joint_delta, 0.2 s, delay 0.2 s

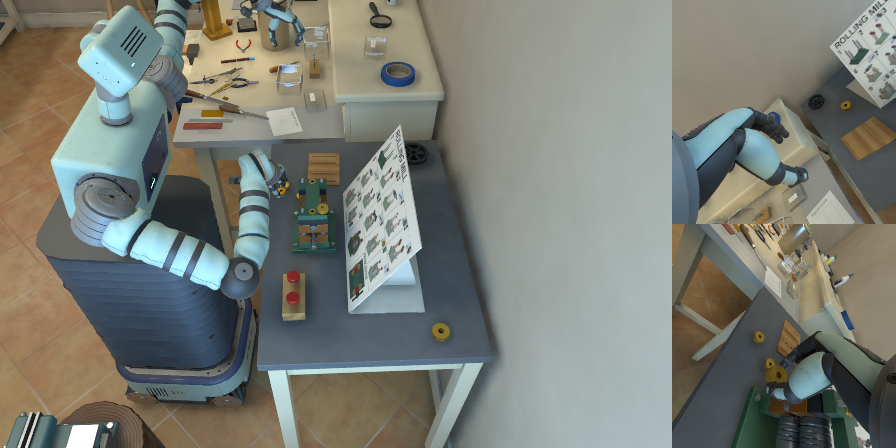R joints 69 26 -61 116 73 -83 40, 392 91 104, 15 -1 -99, 23 97 3, 12, tips 13 22 104, 12 56 105, 6 37 53. L joints 114 118 -70 123 128 -100 74, 397 393 382, 0 0 -100, -98 -18 0, 48, tips 13 -9 104, 17 -69 106, 4 -70 105. Torso joints 205. Base. Camera 585 -910 1113, -3 66 -75, 100 4 0

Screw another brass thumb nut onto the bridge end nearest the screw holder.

R557637610430910486131488t501514496i503487496m500500501 L499501499499499502498501t500500500m500500500 B500500500
